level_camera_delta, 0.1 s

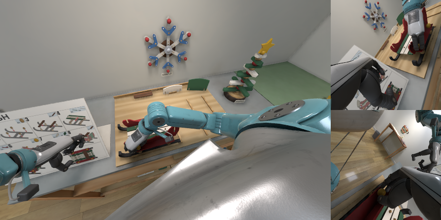R -125 502 180, -9 99 14, -84 0 -54, 20, tips 15 29 124, 24 65 126, 6 65 124. L -328 428 122, 1 100 0, -18 0 -98, 27, tips 16 -18 107, 16 -76 108, 6 -43 74. Base. Head -35 52. Camera 594, 0 79 62, 100 0 0

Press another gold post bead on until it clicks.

R500496500500500500504t500496500i500501500m500501500 Lt500500501i499500500m500500500 B500500500
